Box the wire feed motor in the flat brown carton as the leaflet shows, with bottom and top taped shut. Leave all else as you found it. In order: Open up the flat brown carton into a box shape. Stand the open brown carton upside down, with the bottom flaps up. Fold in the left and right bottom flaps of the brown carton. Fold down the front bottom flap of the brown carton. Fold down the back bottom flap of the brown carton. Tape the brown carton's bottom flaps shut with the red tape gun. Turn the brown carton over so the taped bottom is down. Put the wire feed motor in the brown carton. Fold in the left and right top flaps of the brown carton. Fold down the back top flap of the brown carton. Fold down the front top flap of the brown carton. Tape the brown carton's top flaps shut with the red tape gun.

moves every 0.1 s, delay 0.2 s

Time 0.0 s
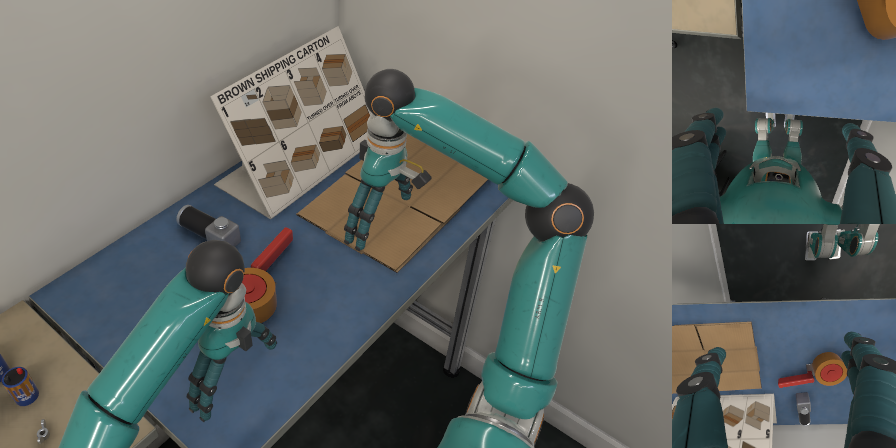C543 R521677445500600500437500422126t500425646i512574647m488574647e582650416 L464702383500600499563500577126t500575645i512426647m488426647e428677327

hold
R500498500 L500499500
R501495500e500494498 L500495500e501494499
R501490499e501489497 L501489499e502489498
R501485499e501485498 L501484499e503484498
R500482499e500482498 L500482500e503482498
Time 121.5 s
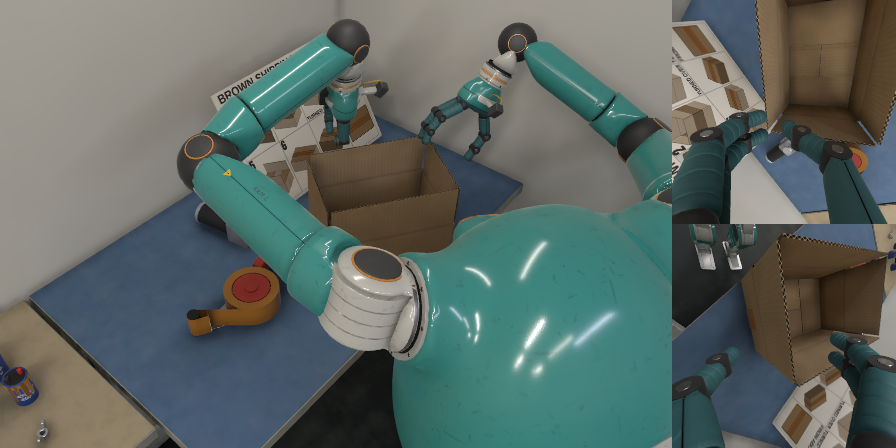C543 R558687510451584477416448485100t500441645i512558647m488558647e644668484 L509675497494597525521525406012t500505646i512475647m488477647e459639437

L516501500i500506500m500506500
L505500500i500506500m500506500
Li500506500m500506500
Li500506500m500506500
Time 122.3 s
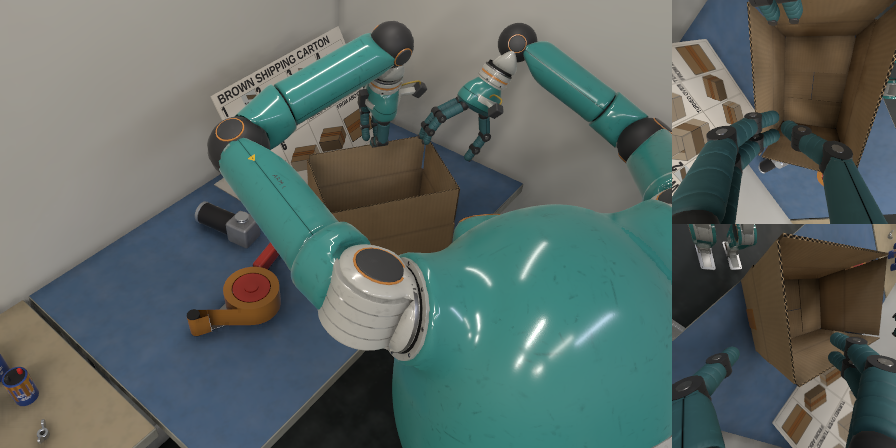C543 R558688510451584477416448485100t500441645i512558647m488558647e644668484 L519675497494597525522525406004t500509646i512487647m488488647e462639439

L437500499499518500500t500524500i500477500m500476500
L438500500499518500500i500484499
L439502499499518500500
L439508499500518500500m500496499
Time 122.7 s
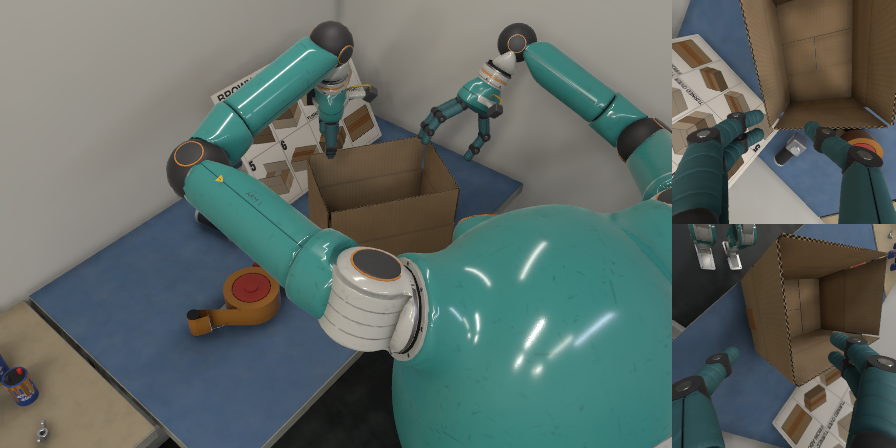C543 R558688509451584477416448485100t500441645i512558647m488558647e644668484 L493676496501597524497524403057t500538646i512463647m488463647e447641425

L441516498500518500500e482505473
L445526498500518500500t500501500i500499500
L449533498501518500500
L451537497502518500500
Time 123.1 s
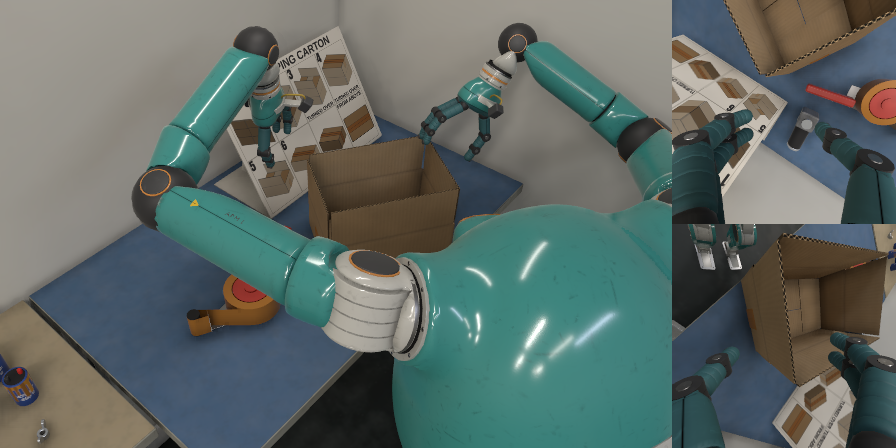C543 R558688509451584477416448485100t500441645i512558647m488558647e644668484 L467680496508597523472524407068t500543646i512458646m488457647e439644413

L453540497502516500500
L458544498501511501500
L465545500
L480541504
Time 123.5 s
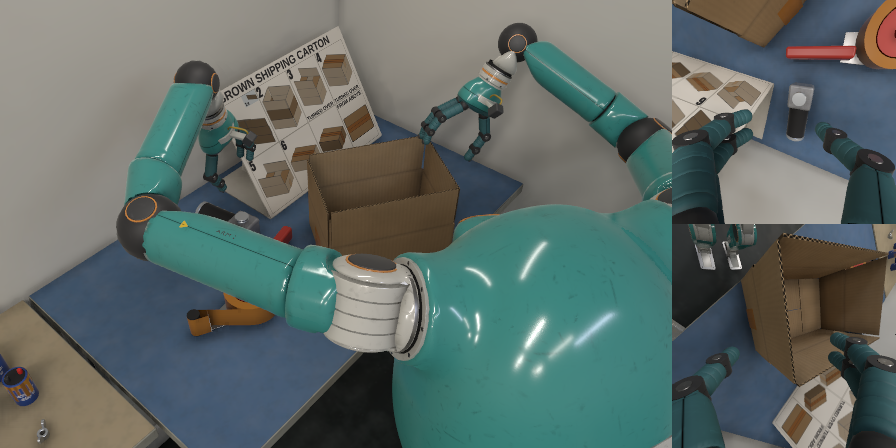C543 R558688509451584477416448485100t500441645i512558647m488558647e644668484 L446697494514597522451526417069t500544646i512457646m488457646e437652407

L495533506
L502519504
hold
L500500500500500500500
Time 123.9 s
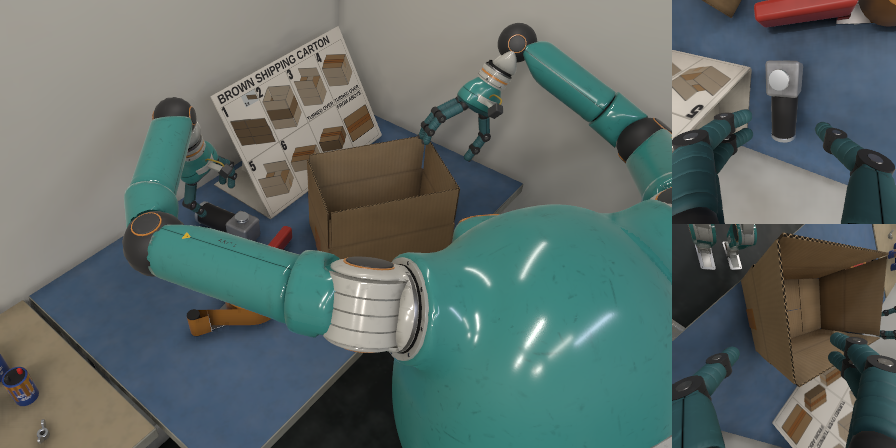C543 R558688510451584477416448485100t500441645i512558647m488558647e644668484 L439713496514597522449526418069t500544646i512457646m488457646e438658409

hold
hold
L503516504
L505533507500499500500e505512506
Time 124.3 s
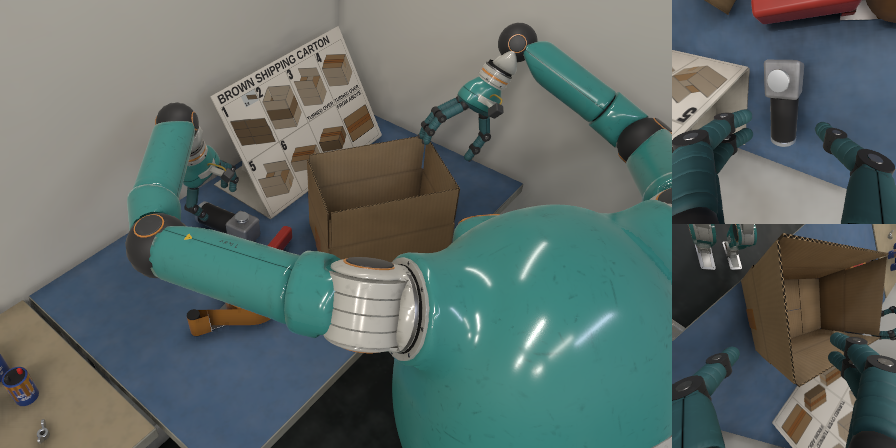C543 R558688509451584477416448485100t500441645i512558647m488558647e644668484 L439714496514597522449526418069t500544646i512457646m488457646e438658409

L506538507500498500500
L504531507
L504526506
L503521505
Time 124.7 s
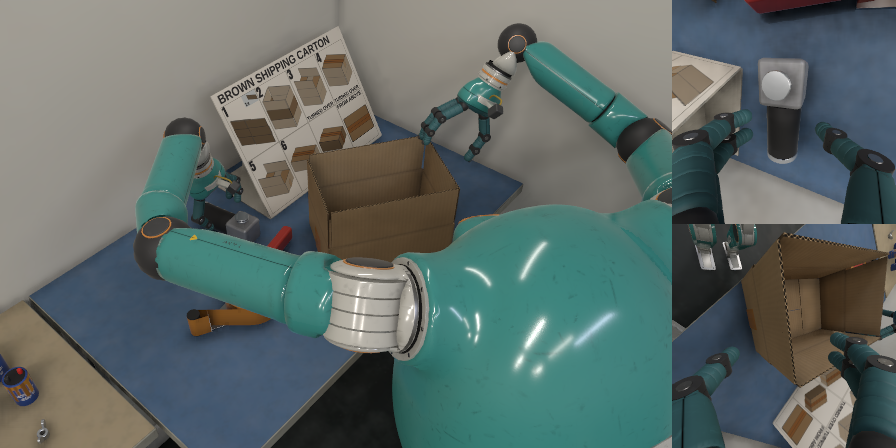C543 R558688510451584477416448485100t500441645i512558647m488558647e644668484 L441726499514597522450526417069t500544646i512457646m488457646e440664412

L501512503
hold
hold
hold
